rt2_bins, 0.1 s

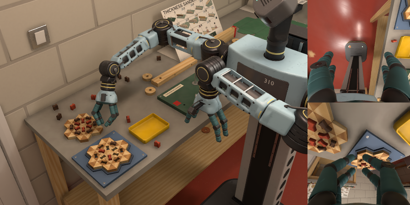R 470 -469 88, 46 26 -85, -53 85 -2, 16, tips 19 -16 131, 19 16 131, -19 16 131, -19 -16 131. L 345 -51 245, 0 0 -100, 0 -100 0, 112, tips 19 66 131, 19 -66 131, -19 -66 131, -19 66 131. Base. Camera 1040 441 1001, -54 -58 -61, -71 70 -3

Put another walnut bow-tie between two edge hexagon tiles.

0 115 114 128 125 133 114 220 128 128 128 128 128 128 128 128 128 128 128 128 128 128 128 128 128 128 0 128 128 128 128 128 128 128 128 128 128 128 128 128 128 128
